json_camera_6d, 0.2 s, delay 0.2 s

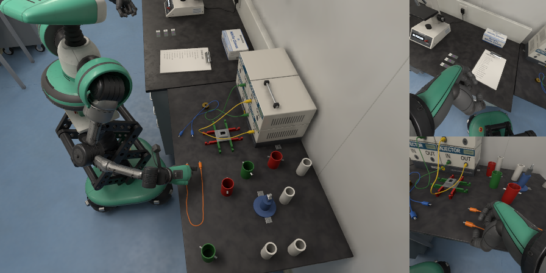R -88 139 1102, -1 8 100, 100 -3 1, 13, tips 17 27 106, 17 67 107, 6 44 75, -10 40 66, -22 39 60. L -387 -616 1352, 33 91 24, -66 40 -64, 13, tips 17 -27 106, 18 -67 108, 6 -43 74, -10 -41 66, -21 -39 59. Base. Camera 1016, -1 -58 -82
{"right": {"position": [-0.088, 0.139, 1.102], "rotation": [-0.027, -0.997, 0.077, 1.000, -0.026, 0.010], "gripper": 0.013, "thumb": [0.017, 0.027, 0.106], "index": [0.017, 0.067, 0.107], "middle": [0.006, 0.044, 0.075], "ring": [-0.010, 0.040, 0.066], "little": [-0.022, 0.039, 0.060]}, "left": {"position": [-0.387, -0.616, 1.352], "rotation": [0.682, -0.047, -0.730, -0.655, 0.404, -0.638], "gripper": 0.013, "thumb": [0.017, -0.027, 0.106], "index": [0.018, -0.067, 0.108], "middle": [0.006, -0.043, 0.074], "ring": [-0.010, -0.041, 0.066], "little": [-0.021, -0.039, 0.059]}, "base": [0.000, 0.000, 0.000]}

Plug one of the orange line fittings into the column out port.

{"right": {"position": [-0.084, 0.137, 1.111], "rotation": [-0.026, -0.997, 0.079, 1.000, -0.025, 0.012], "gripper": 0.014, "thumb": [0.017, 0.027, 0.105], "index": [0.017, 0.067, 0.107], "middle": [0.006, 0.044, 0.075], "ring": [-0.010, 0.040, 0.066], "little": [-0.021, 0.039, 0.060]}, "left": {"position": [-0.387, -0.616, 1.352], "rotation": [0.682, -0.047, -0.730, -0.655, 0.404, -0.638], "gripper": 0.013, "thumb": [0.017, -0.028, 0.106], "index": [0.017, -0.067, 0.108], "middle": [0.006, -0.043, 0.074], "ring": [-0.010, -0.041, 0.066], "little": [-0.021, -0.039, 0.059]}, "base": [0.000, 0.000, 0.000]}
